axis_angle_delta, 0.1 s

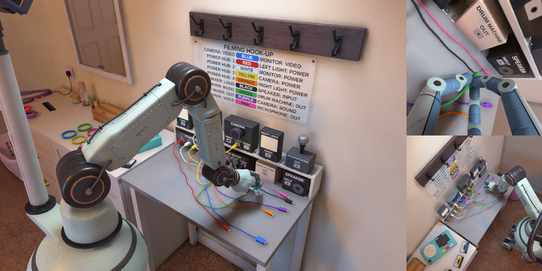R 564 -196 61, 76 -21 -61, 5 -92 38, 4, tips 0 -12 146, 4 2 142, -12 7 146. Base. Camera -289 -666 863, 65 56 -51, 64 -77 -4

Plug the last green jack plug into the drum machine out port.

position: 1.6 1.4 -0.2; rotation: -0.01 -0.05 1.00 9.0; gripper: 0.0; thumb: 0.0 0.9 -0.4; index: -0.3 -0.2 -0.2; middle: 1.0 -0.9 -0.6
base: 0.0 0.0 0.0
